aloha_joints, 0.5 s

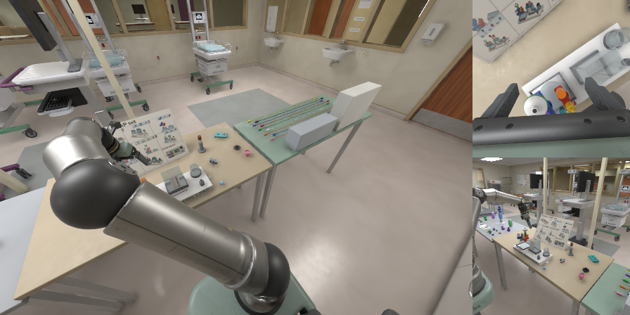R joints -55 42 -45 76 14 63 42, 621 236 229, 23 -20 -95, -48 -88 7, 102. Torso joints 490. Base. Camera 2 107 706, 61 -38 -69, -52 -85 0
[-0.953, 0.730, -0.792, 1.318, 0.250, 1.107, 0.740, 0.92, 0.490, 0.000, 0.000, 0.000]

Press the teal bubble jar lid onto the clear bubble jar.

[-0.794, 0.676, -0.704, 1.394, 0.080, 0.923, 0.180, 0.98, 0.490, 0.000, 0.000, 0.000]
